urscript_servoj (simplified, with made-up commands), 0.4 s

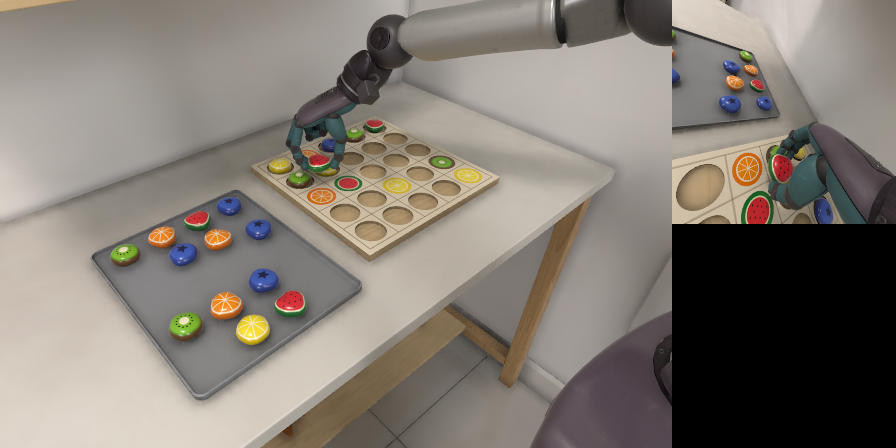R joints 34 67 61 72 -33 40 -39, 687 65 815, 0 1 -100, 62 78 1, 37, tips 15 19 124, 24 69 125, 6 71 126, -10 43 56, -22 42 51. Torso joints 572. Camera 53 424 1256, 66 -41 -62, -53 -85 0
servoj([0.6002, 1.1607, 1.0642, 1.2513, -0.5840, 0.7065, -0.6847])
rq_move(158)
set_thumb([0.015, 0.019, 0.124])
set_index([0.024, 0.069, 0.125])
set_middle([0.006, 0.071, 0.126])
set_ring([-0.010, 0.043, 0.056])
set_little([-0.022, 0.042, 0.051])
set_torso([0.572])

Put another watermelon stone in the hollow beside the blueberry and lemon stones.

servoj([0.6332, 1.2802, 1.0894, 0.9747, -0.5468, 0.8863, -0.8925])
rq_move(197)
set_thumb([0.016, 0.031, 0.122])
set_index([0.023, 0.064, 0.124])
set_middle([0.006, 0.064, 0.124])
set_little([-0.021, 0.041, 0.051])
